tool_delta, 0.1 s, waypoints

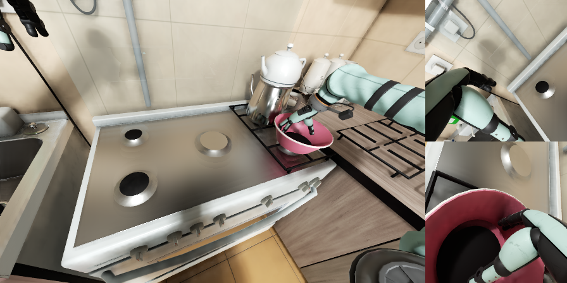R 345 317 422, 39 92 4, -90 36 26, 81, tips 13 -8 104, 17 94 102, 3 96 103. L -264 56 256, 0 100 -1, 37 0 -93, 81, tips 13 10 103, 18 -89 104, 3 -90 105. Camera 401, 7 68 73, 100 -10 0

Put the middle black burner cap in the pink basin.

R500501502499500500500t500497500i501496502m500493503 L499499500500500500500
